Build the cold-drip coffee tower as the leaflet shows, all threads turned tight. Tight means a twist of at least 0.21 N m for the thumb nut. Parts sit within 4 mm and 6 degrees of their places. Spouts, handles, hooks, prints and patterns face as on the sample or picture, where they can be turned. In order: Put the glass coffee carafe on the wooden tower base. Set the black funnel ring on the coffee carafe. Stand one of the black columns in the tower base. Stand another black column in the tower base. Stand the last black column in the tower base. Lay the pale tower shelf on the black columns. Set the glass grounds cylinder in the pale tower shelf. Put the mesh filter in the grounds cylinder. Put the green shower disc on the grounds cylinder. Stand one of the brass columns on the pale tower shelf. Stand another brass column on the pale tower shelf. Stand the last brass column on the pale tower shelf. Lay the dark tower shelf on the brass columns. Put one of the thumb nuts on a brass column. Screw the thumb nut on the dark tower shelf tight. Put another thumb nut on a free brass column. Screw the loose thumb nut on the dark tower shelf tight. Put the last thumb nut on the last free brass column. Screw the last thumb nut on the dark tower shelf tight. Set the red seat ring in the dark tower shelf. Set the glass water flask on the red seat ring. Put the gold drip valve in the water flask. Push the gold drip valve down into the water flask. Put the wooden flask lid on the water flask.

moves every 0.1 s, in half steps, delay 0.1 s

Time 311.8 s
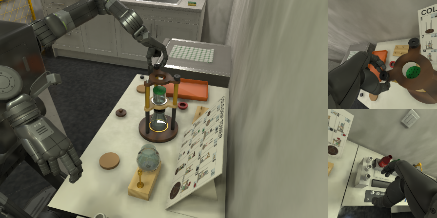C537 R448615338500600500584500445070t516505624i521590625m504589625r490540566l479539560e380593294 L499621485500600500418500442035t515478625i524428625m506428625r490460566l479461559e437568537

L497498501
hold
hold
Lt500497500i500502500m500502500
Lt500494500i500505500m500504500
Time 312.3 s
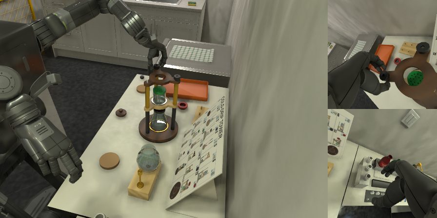C537 R447615339500600500584500445070t516505624i521590625m504589625r490540566l479539560e380593294 L499621485500600500424500436035t515478625i524429625m506428625r490460566l479461559e438567536

L500498500497502501500t500494500i500505500m500504500
Lt500494500i500505500m500505500
Lt500497500i500505500m500505500
Lt500500499i500506500
L497498501500502500500t501491498i499504499m500503499r500500499
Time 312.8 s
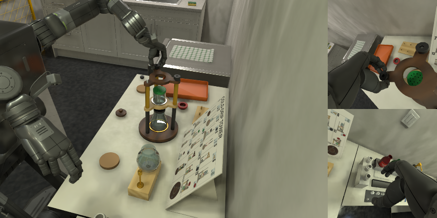C537 R447615339500600500584500445070t516505624i521590625m504589625r490540566l479539560e380593294 L499621485499600499423499436023t515473625i524435626m506434625r490460566l479461559e438567536

L497500501500504500500t502473491i498511496m500510496r500500497l500500498
L496498499500516500500t504460482i497518493m500516492
L497498501501530498500t503467487i498515495m500513494r500500497l501500497
L499498502501544498500t504467485i497516494m499515493r500500497
L499498502500552500500t504465484i496517494m499516493r500500497l501499498
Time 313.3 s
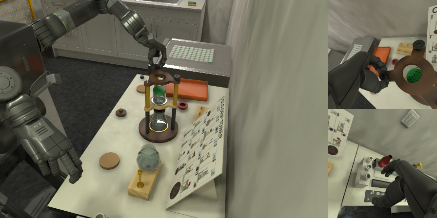C537 R447615338500600500584500445070t516505624i521590625m504589625r490540566l479539560e380593294 L499621485500600500414500449019t515470624i525436625m506435625r490460563l479461557e434570540

L499498502500554500500t505463482i496518493m499517492r500500497l500500498
L499498502500556500500t505460479i496521491m500518491r500500497l500500498
L499498502500556500500t505459479m500519491l500500498e466514530
L500498500500556500500t504460479i497522491r500499497l500499498
L500496500498556499500t503460479l500499498
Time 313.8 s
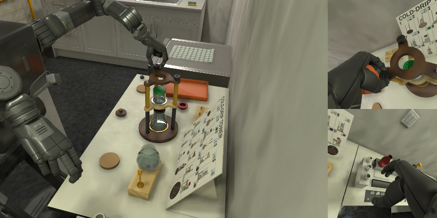C537 R447615339500600500584500445070t516505624i521590625m504589625r490540566l479539560e380593294 L499621485499600501400499496019t517469624i523435625m505436625r490460559l479460553e426575548

L500498500498556499500
L500498500500556500500
L501496498500556500500t502460479r500499499l500499499
L501496498500556500500
L501496498500556500500
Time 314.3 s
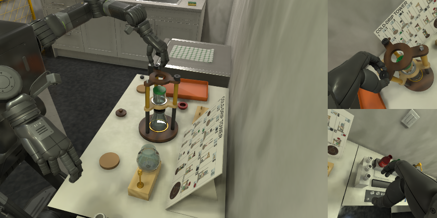C537 R447615339500600500584500445070t516505624i521590625m504589625r490540566l479539560e380593294 L499621485499600500411499545018t516469624i524436625m505436625r490459557l478459551e422579551

L501496498501558498500r499498499
L501496498501558498500
L501496498500556500500
L499496497500556500500e520492486
L499496497500556500500
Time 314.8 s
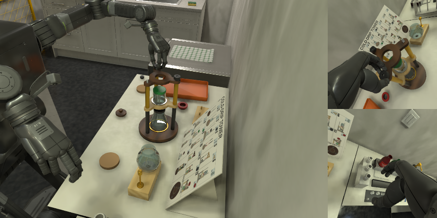C537 R447615339500600500584500445070t516505624i521590625m504589625r490540566l479539560e380593294 L499621485500600500444499583018t516469624i524436625m505436625r490457556l478458551e425579549

L499496497500558500500
L499496497500558500500
L499496497500556500500
L499496497500558500500
L497496497500558500500e538492465
